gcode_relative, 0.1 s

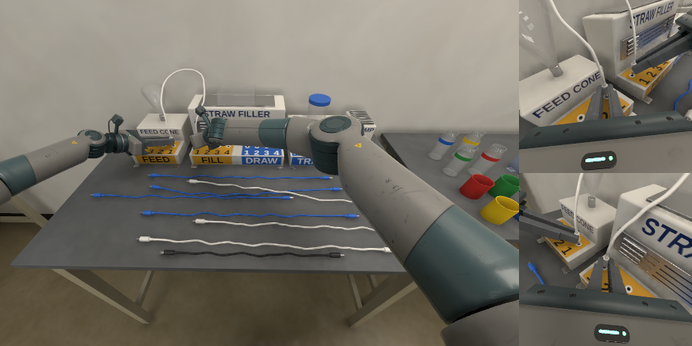R 836 261 83, 64 52 -57, 63 -78 0, 12. L 837 383 82, 70 -57 -43, -63 -78 0, 12. Base. Camera 140 5 568, 73 1 -69, 2 -100 0

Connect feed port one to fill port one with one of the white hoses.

T1 G91 G1 X0.0 Y0.4 Z-4.6 A-0.3 B0.3 C0.0 S0.0
T2 G91 G1 X-0.2 Y-0.2 Z-4.5 A0.2 B0.3 C0.0 S0.0
